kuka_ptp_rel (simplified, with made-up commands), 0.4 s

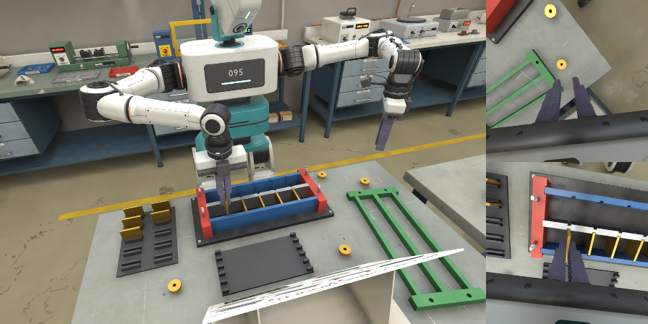R joints 99 31 -99 99 -83 84 -113, 458 -115 921, 0 0 -100, -1 100 0, 5. L joints 126 74 -118 105 100 -94 85, 409 410 983, 0 0 -100, -84 55 0, 23. Torso joints 344. Base. Camera 1024 -175 1464, -79 17 -59, 24 97 -4

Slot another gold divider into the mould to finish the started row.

R: PTP_REL {A1 -3.23, A2 0.09, A3 -1.47, A4 -0.08, A5 -2.87, A6 -2.94, A7 0.01}
R: GRIP(0.3)
